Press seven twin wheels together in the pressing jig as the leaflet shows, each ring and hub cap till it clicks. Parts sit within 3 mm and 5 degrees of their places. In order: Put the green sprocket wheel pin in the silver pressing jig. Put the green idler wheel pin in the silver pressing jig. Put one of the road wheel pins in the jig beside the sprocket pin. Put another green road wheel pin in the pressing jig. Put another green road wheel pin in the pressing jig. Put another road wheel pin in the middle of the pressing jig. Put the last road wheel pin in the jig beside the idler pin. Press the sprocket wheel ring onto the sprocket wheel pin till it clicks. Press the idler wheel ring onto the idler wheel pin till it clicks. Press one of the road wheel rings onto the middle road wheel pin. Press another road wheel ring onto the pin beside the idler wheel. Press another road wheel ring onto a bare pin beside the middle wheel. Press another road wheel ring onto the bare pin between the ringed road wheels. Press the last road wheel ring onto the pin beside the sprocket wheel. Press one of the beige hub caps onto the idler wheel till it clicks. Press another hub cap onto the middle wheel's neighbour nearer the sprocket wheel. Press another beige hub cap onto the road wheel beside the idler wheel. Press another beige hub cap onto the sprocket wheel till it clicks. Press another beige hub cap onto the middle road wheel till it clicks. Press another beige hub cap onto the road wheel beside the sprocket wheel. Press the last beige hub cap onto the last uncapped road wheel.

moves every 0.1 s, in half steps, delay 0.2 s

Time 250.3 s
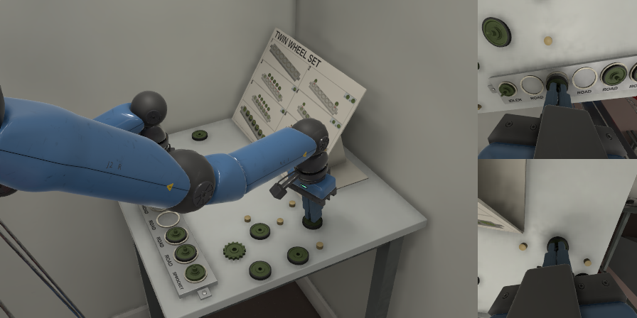C535 R531691456510599510569500428006e470614396 L442685473496600499506500400007e372643445

hold
hold
L500508500500500487500
L499516498500500474500
L496512498501500482500
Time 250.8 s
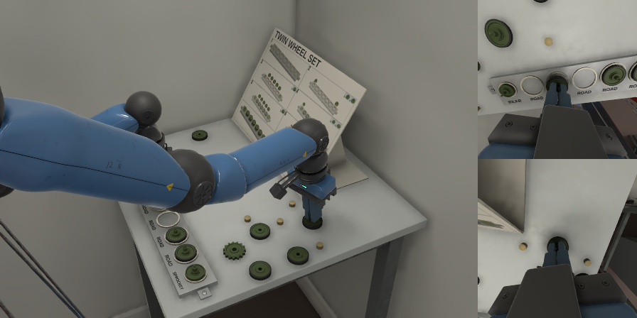C535 R531691456510599510569500428006e470614396 L442685473500600500506500400007e370643444

L494506499
L497504500500500507500
L500506500499500518513
L500508500499500518500
L500504500500500513500
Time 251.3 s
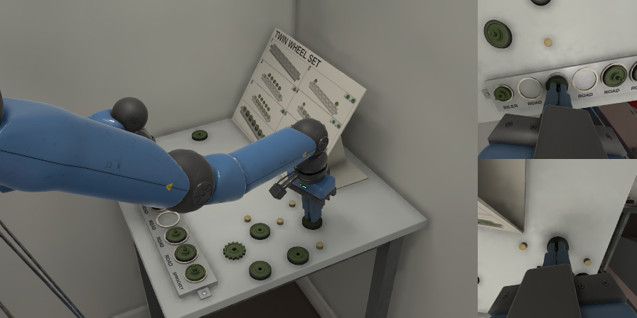C535 R531691456510599510569500428006e470614396 L442688473510599501506500400007e363643441

L500502500
hold
L501498502
hold
hold
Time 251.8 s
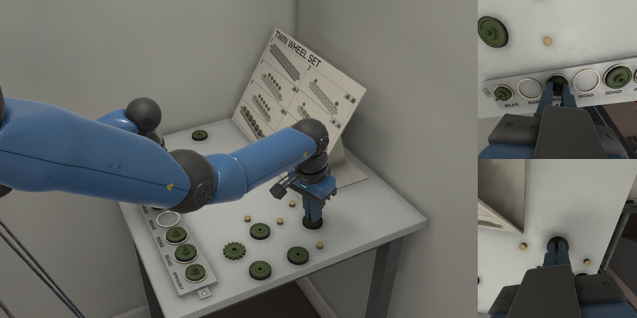C535 R531691456510599509569500428006e470614396 L442689473500600500506500400020e368643443

hold
R500490500 L499494498
R497476500 L500486500
R491458502 L501478502
R478448501 L503474508
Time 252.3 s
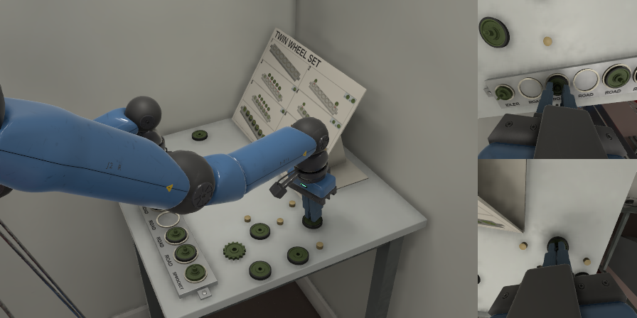C535 R531690456510599509569500428006e470615396 L442688473500600500506500400020e369643443

R448452502 L511476521
R418462505 L519480538498500501504
R402478504 L524486547
R398492505 L525492549
R397500504 L525496549
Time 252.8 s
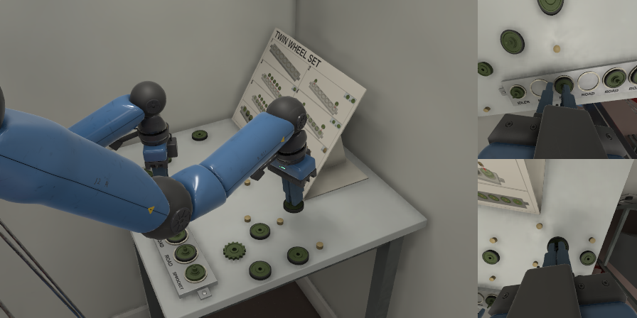C535 R518678457511599510569500428006e460623392 L445682479500600500506500400020e374643446

R397502504 L527498548
R397502504 L527500548
R395500505 L524500547
R395500505 L524502547
R398500505 L524506547
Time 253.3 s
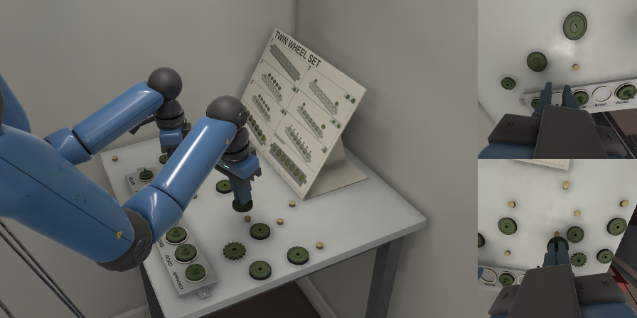C535 R489678458510599510569500428006e444633385 L453681493500600499506499400024e385641453

R398502505 L522510541
R401504506 L518512534
R410508504 L514514525
R423512501 L507516515
R441516502 L503514508
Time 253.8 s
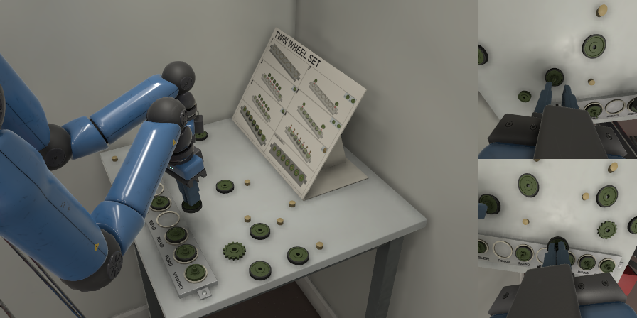C535 R461678459511599509569500428006e433637380 L458684504500600499506499400024e393639459

R458522502 L501510502
R477522500 L502506499
R493518500
R498512501
R500506500
